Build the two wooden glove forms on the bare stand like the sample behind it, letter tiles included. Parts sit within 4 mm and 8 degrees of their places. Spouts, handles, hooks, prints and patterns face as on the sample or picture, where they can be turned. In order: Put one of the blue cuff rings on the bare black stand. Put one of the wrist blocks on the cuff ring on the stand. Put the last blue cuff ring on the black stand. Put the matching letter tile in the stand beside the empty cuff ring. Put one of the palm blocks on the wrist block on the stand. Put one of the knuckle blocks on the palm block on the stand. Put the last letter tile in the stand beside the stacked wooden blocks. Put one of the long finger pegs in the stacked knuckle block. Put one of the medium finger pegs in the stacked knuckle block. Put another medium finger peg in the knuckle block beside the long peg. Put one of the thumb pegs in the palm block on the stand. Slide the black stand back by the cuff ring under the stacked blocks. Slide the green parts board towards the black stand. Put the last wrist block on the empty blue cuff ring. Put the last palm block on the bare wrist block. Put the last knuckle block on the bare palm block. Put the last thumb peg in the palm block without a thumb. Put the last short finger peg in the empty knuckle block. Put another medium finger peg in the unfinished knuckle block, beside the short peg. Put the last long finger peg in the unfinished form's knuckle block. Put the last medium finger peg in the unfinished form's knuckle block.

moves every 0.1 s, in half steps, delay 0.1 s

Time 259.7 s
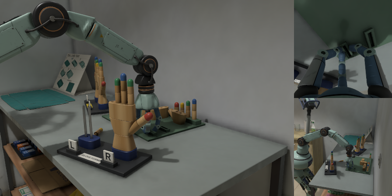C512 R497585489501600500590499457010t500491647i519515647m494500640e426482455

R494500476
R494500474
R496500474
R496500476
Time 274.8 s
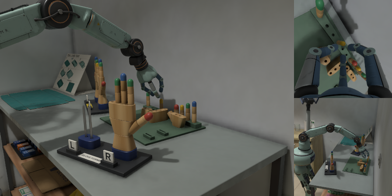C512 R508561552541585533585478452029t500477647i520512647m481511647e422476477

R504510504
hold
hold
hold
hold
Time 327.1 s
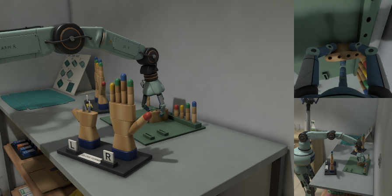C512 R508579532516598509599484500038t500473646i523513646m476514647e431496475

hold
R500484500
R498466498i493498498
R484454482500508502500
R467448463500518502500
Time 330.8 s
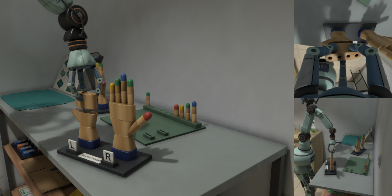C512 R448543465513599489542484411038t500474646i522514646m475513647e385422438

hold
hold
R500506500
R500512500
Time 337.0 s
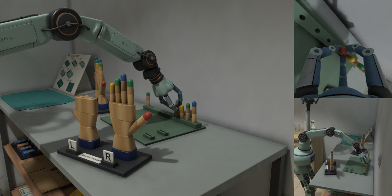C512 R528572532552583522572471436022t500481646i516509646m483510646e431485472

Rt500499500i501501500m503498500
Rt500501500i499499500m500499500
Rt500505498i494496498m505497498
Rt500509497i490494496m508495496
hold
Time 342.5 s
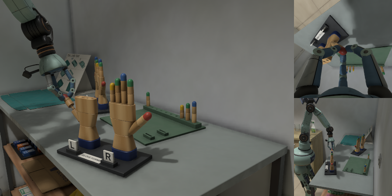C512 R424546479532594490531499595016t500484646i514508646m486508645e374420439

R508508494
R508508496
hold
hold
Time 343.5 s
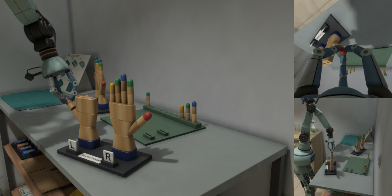C512 R427548478532594490531500595016t500484646i514508646m486508645e376420440

R508510494m521485485
R508508494498502500500
R508508496
R508508496
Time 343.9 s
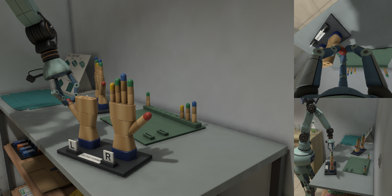C512 R428550477532594490531500595016t500484646i514508646m486509645e377421441

Rt500521488i477485484m521484485
hold
hold
Rt500521488i476484483m522483484
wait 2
R504504498
R500500500t500517491i481487488m517487489
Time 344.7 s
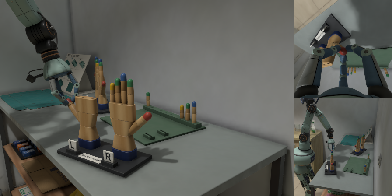C512 R428550477532594489532500595016t500484646i514508645m487509645e377421441

R500500500t500506498i493495497m506495497
Rt500499500i501501500m499501500
Rt500497500i503502500m498502500
Rt500495500i504502500m496502500
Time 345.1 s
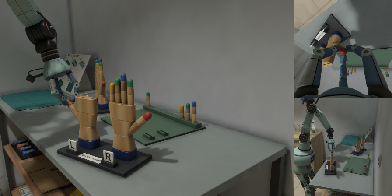C512 R428549477532594489532500595019t500483647i515509646m485510646e377421441

Rt500494500i505503500m495503500
Rt500495500m494502501
Rm497501501
R498498502
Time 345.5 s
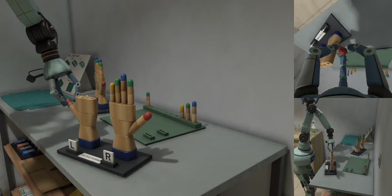C512 R428550477531594489532501595030t500477646i520511646m480512646e377421441

R492486504
R484470508
R480454512
R488446516502498500500m501499500
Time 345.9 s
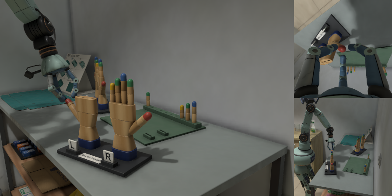C512 R425545478532594489531500595032t500476646i520512646m479512647e375420439

R526462524504496498500t500504499i496498499m505497498
R569484531504496498500t500499500i501500500m501499500
R595506536504494496500t500504499i496497499m505497498
R601518540506494494500t500500501i501500501m498501501
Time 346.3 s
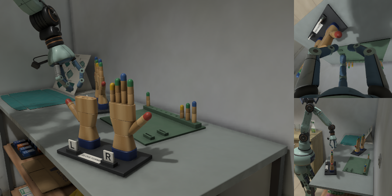C512 R434538484533594492529498596028t500477646i519511646m482511646e374419437

R599522540508494494500
R599522540508492494500t500499501
R601524540508492494500
R599524540508494494500
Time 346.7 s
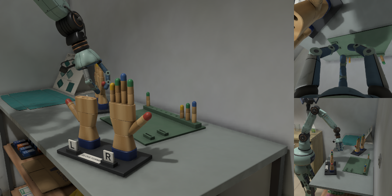C512 R456543493536593499524492597029t500478647i519511647m481511647e386425447

R599524540508494492500
R601524540508492492500
R601524538508492494500
R599524540508492494500
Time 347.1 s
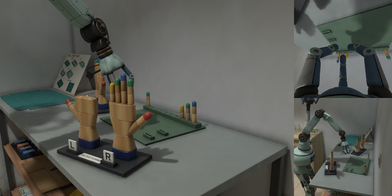C512 R475548501540592505519487597029t500478647i520511647m481511647e400434455

R601524540508494492500
R601524540508494492500
R599524540506492492500
R599524540506492492500
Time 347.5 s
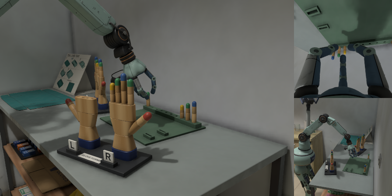C512 R497553510543590511514481597029t500478647i520511647m481511647e413447460

R599524542508494492500
R597524540508494492500
R585524535506494494500
R566522527506496494500
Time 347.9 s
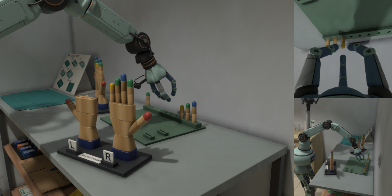C512 R521558519547587518507476597029t500478647i520511647m480511647e425464465

R540520517
R518516508
R506510504
hold
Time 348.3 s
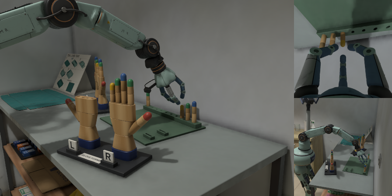C512 R529562522548586520506474596029t500478647i520511647m480511647e430476466

hold
hold
hold
R506512502
R514524504
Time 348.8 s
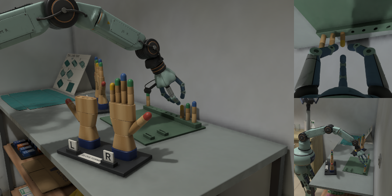C512 R529562523548585520506474596029t500478647i520511647m480511647e431476467

R518532506
R518530508502500500500
R514524508
R508516504
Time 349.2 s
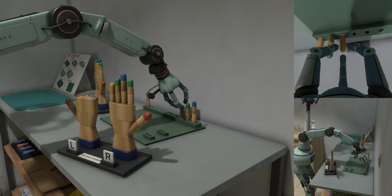C512 R532568524548585520506474596029t500478647i520511647m480511647e433484468

R504508502
hold
hold
Rt500506500i495497500m505497500
Rt500504499i498499499m502499499
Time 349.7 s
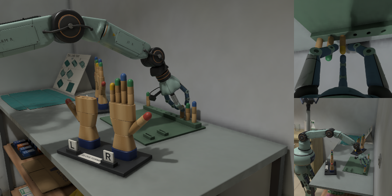C512 R534570524548585521506473596029t500478647i520511647m480511647e434487468

Rt500505498i494497497m506496497
Rt500505500i496498500m504497500
Rt500503501m503498501
Rt500503501
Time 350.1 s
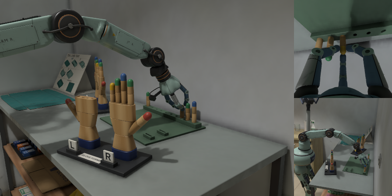C512 R534570524548585521506473596018t500484646i515508645m485508645e434487468

Rt500498500i502501500m504498500
R500502500t500502499i498498499m503499499
Rt500506497i493496496m507496496
Rt500508497i491494496m508496495
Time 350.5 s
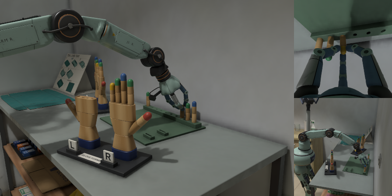C512 R533570524548585521506473596016t500484647i515509646m487507647e434487468

Ri491495496
hold
Rm507496496
hold
hold
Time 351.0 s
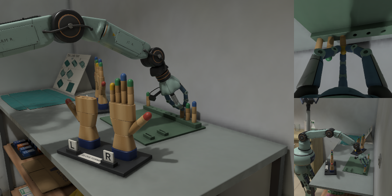C512 R533570524548585521506473596013t500486646i513508646m488507646e434487468

R500486500t500511495i486492493m513493493
R500470500t500517491i479488487m520489487
R496458496i479488486m521488486
R488452490498498500500m520489487
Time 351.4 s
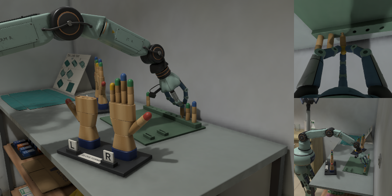C512 R533566524548585521506473596011t500487646i513508646m489506645e434485468

R468452473498492502500
R447452455498488502500i480488487m519490488
R433454443498488504500i479487486m520489487
R427458437496486504500t500518489i477486483m522488484
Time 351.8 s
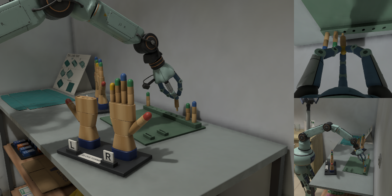C512 R525556517546586523500474597011t500487646i512508646m489506645e429469463

R427462435496486504500t500520488i474485481m524487482
R425464435496486504500t500521487i473484480m525486481
R425466435498484504500t500522487i473484479m526486481
R425466435498484504500i472483479
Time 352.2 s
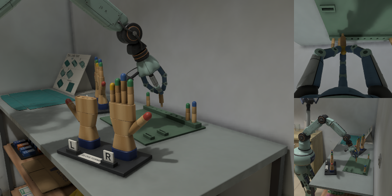C512 R508547503542587526490477597010t500488646i512508646m489506645e418448454

R425464435496484504500
R425464435496484504500
R425464435498484504500
R425464435498484504500
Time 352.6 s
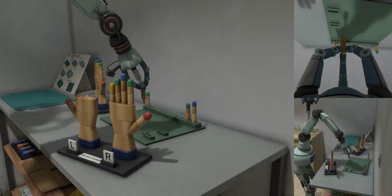C512 R493540491538588528480478595010t500488646i512508646m489506645e406433444

R425464435498484504500
R425464435498484504500
R425464435498484504500
R425466437500484504500
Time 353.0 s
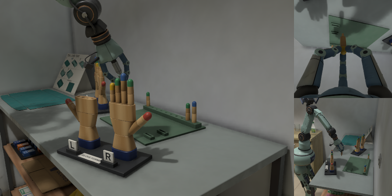C512 R475531475533589532468478592010t500488646i512508646m489506645e391423434

R427466437500484502500
R429466439498484502500t500521487i473483479m525487482
R439474447498486504500
R455484461500490502500
